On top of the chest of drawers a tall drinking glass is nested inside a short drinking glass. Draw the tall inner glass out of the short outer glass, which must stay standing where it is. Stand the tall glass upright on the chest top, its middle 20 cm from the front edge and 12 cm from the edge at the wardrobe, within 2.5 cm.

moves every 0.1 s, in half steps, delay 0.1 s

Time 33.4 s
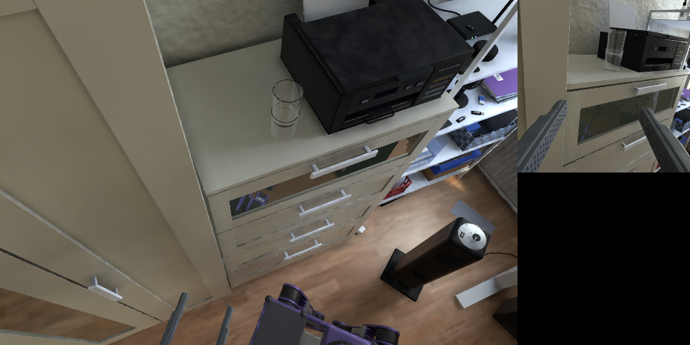C561 R478669275526507596597495474080e531698170

hold
Re494508498
Re486522494
Re480532495
R504498508e484524496
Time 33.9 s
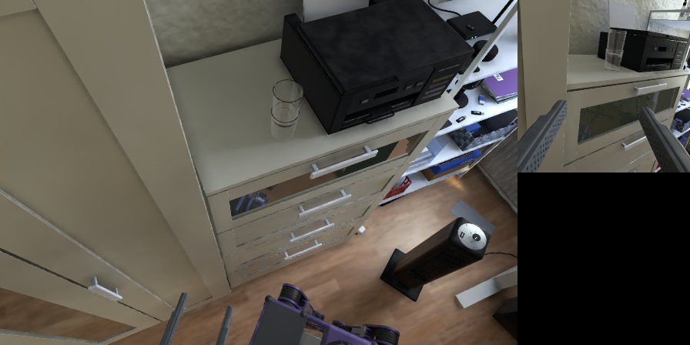C561 R478669275526507596597495474080e530700170

R509494522500496500500e496504500
R519486545500494500500e504484506
R530480565498492500500e510470510
R537476581498490502500e512460516
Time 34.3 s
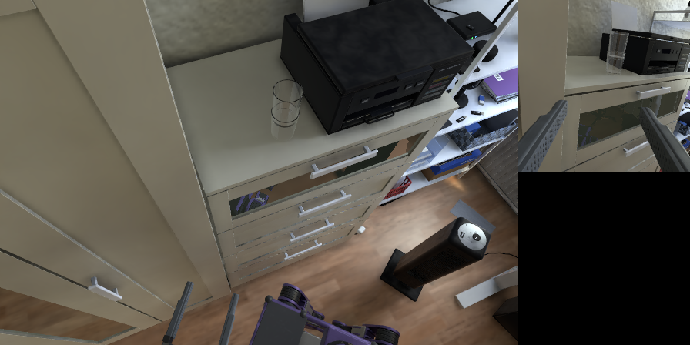C561 R481667282523508597597495477080e528702170

R541474587498490502500e515454520
R541472587498488500500e513452524
R543470589500488500500
R545470589500490502500
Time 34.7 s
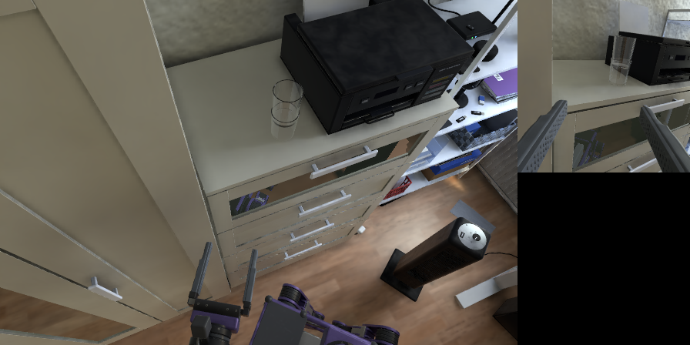C561 R491661302515510598599496485080e531692175

R545472589498490502500
R545470587500488500500
R545470589500488500500e519444545
R545470587500488502500e520444551
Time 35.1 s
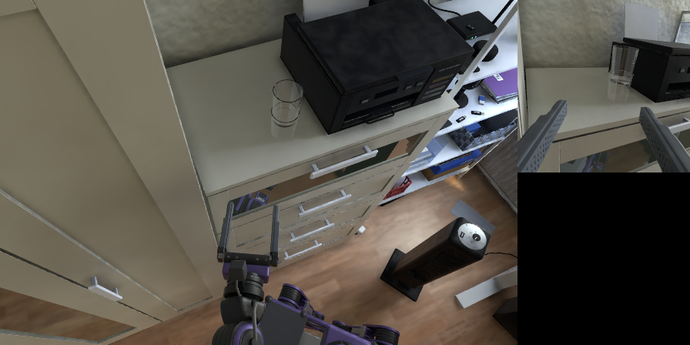C561 R500655321507511599600497494080e535679183

R545470589498488502500e528442557
R545472587498488500500e532442563
R543472589500490500500e536442569
R541472591500490502500e540446575
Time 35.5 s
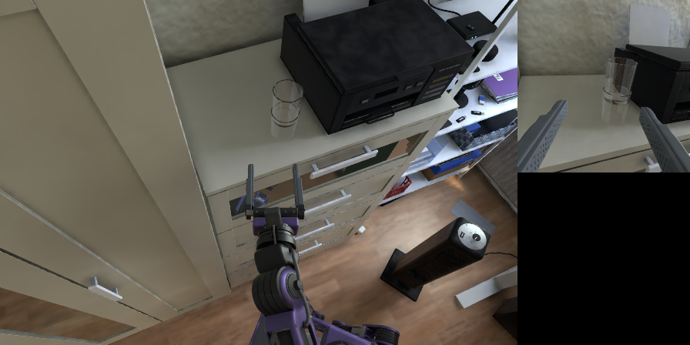C561 R510648341498513599600498502080e541666196

R539474591500488502500e542450579
R537478591500488500500e536458579
R531480587500490502500e530466579
R523484581500492502500e534472577
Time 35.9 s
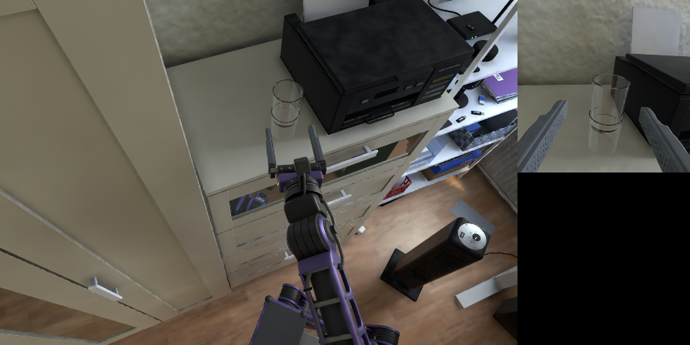C561 R518643361489513599599499511080e550654213

R514492568500492500500e532478569
R508496554500494500500e522486553
R501500536500496500500e511492538
R499500520e507496522
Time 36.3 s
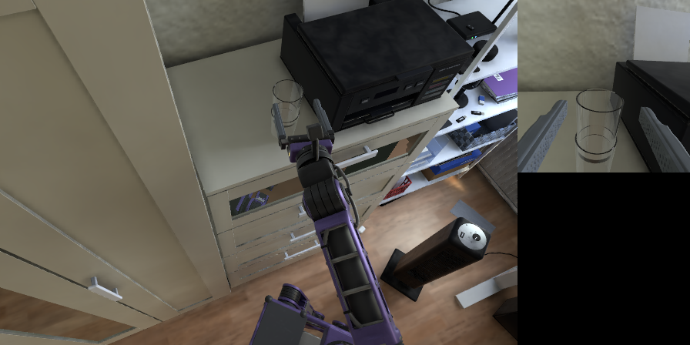C561 R521641375484514598599500516080e556649228

R498500508500498500500e502498508
hold
hold
hold
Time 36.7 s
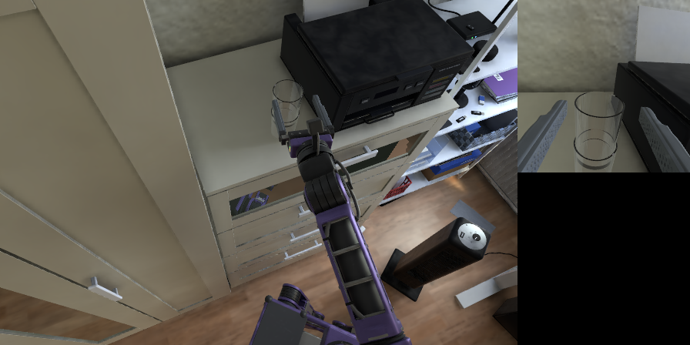C561 R521641377483514598599500517080e557649231

R498510502502500502500
R496522506504500502500
R494536512508500502500
R492546516512500502500
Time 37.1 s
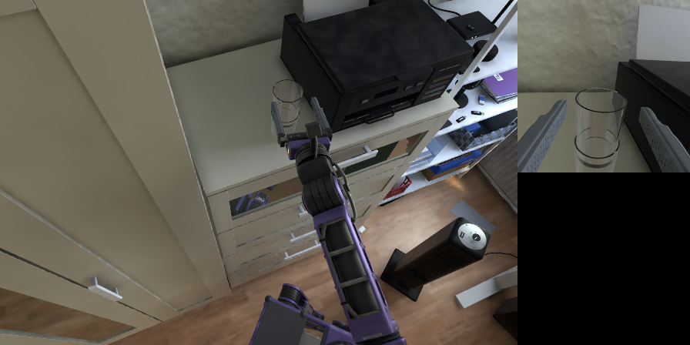C561 R521644377483512598599500517080e556649231

R491552522512500502500
R491552528510500502500
R493544536508500502500
R493536540508500500500
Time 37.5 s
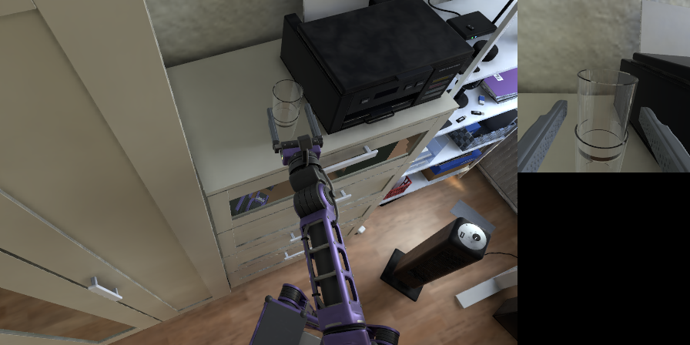C561 R519655383483503598599500517080e542651232

R495524538
R495514532
R497506524
R496502516
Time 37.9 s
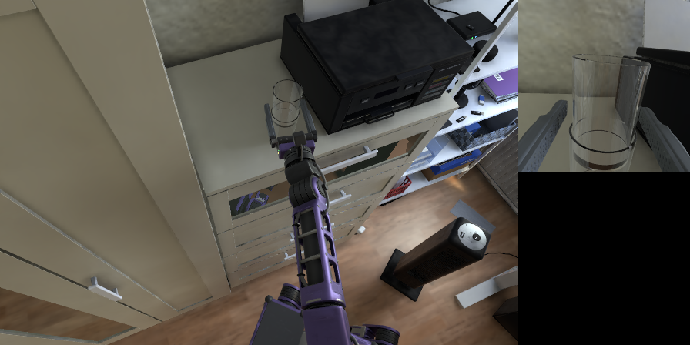C561 R517660391483500599599500517080e534653239

hold
hold
R500500500500500500497
R500500500500500500496
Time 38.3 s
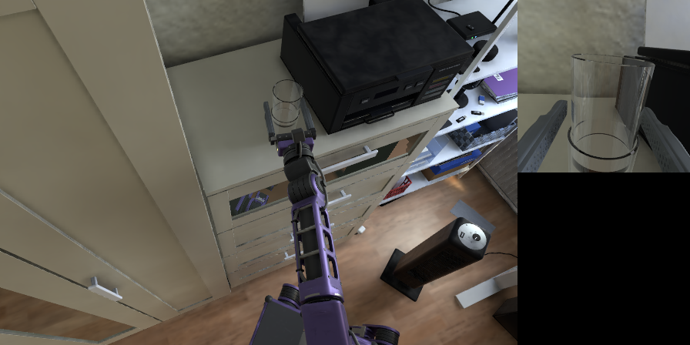C561 R517660392483500599599500517080e534653242

R500500500
R500500500500500500497
hold
R500500500500500500497
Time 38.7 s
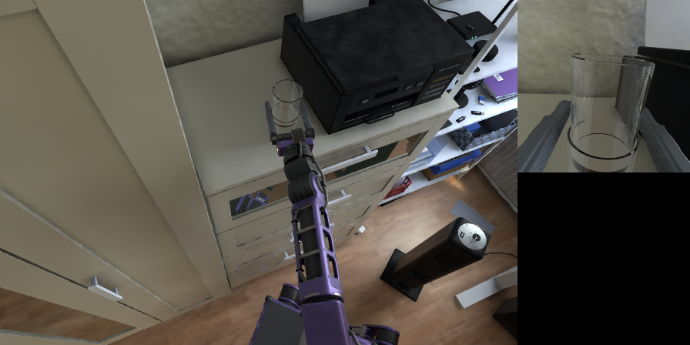C561 R517660392483500599599500517073e534653242

hold
R500500500500500500497
hold
R500500500500500500497
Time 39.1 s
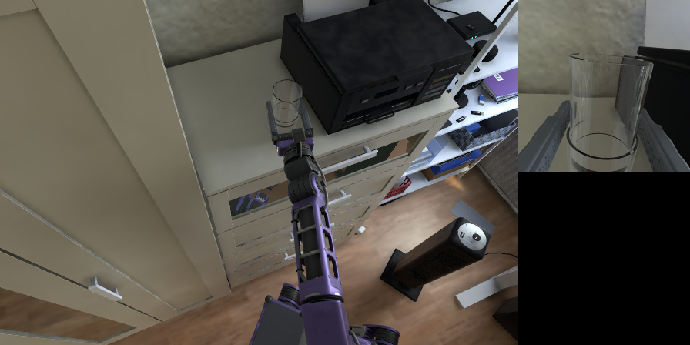C561 R517660392483500599599500517067e534653242

hold
hold
hold
R500508500
R500516500
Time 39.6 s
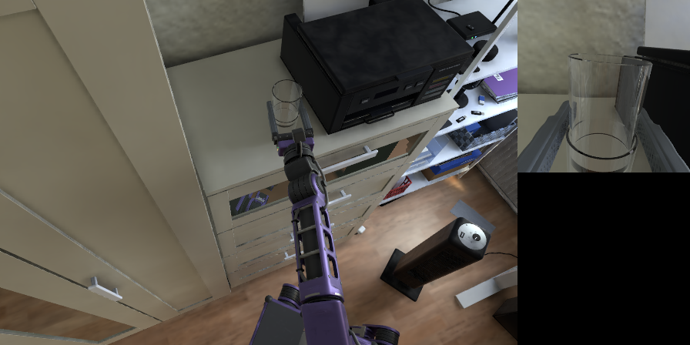C561 R517660392483500599599500517065e534653242

R498524500
R498524500500502500497
R498522500
R498526502
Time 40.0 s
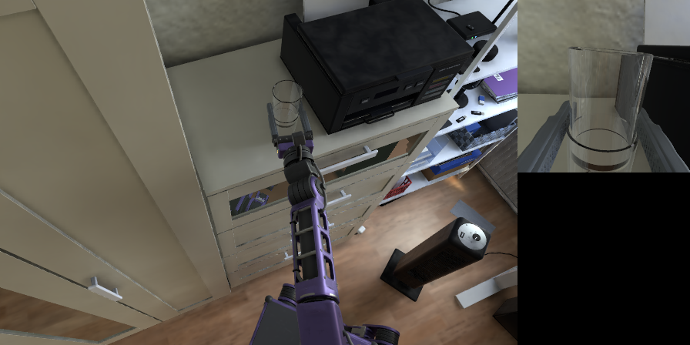C561 R517661392483498599599500517065e531654242

R498528502496500498500
hold
hold
R498524500496500498490
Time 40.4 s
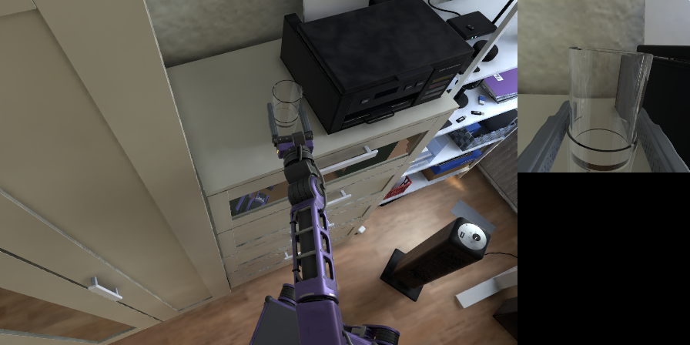C561 R518661392483498599599501517065e531654242

R498522500496500498490
R498522500496500498490
R498522502494500498500
R498522502486500496500
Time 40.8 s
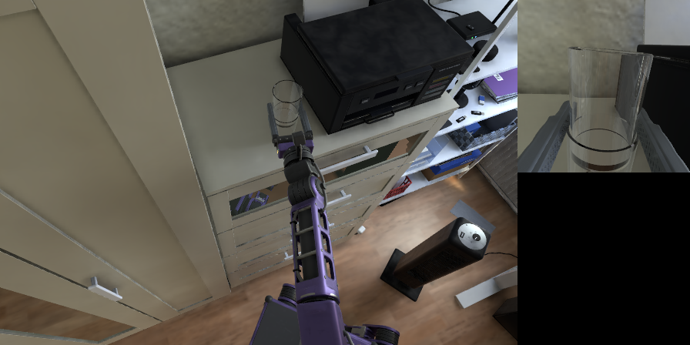C561 R517662392483499599599501517064e532654242

R498524502476500495500
R498524502468500493500
R498526502468500493500
R500526500476500495500
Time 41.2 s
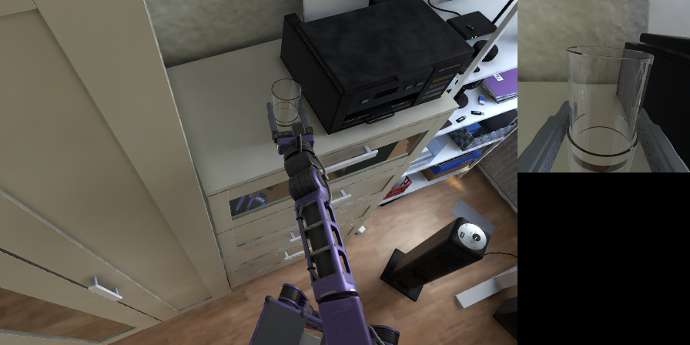C561 R517662392483513598599500517064e542651243

hold
R500522500496502498500
R500522500508502500500
R498520500510500502500
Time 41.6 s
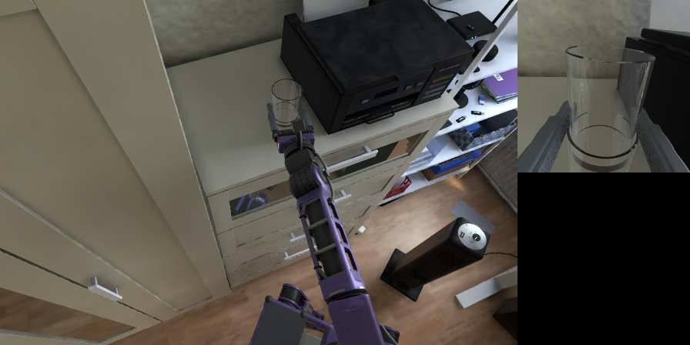C561 R517662392483514598599500517064e546650244

R500522502504500500500
R498524502486502496500
R498526504472502495500
R498528504464500493500
